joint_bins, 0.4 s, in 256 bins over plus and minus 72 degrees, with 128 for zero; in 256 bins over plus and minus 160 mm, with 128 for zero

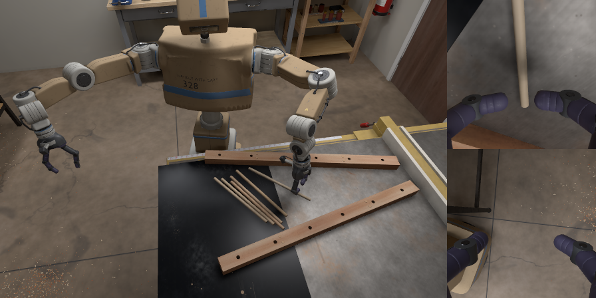R joints 95 37 4 2 -85 -80 120, 525 -481 145, 24 17 -96, 32 -94 -9, 65, tips 0 -41 146, 0 41 147. L joints 108 41 -119 78 -76 7 96, 466 423 49, 8 14 -99, -87 49 0, 23, tips 0 20 130, 0 -20 130. Torso joints 492. Base. Camera 1113 210 987, -66 -9 -75, -11 99 -2

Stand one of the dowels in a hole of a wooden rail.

128 128 128 128 128 128 128 133 128 128 128 128 128 128 122 129 130 129 132 128 130 47 128 128 128 128 128 128 128 128 128 128
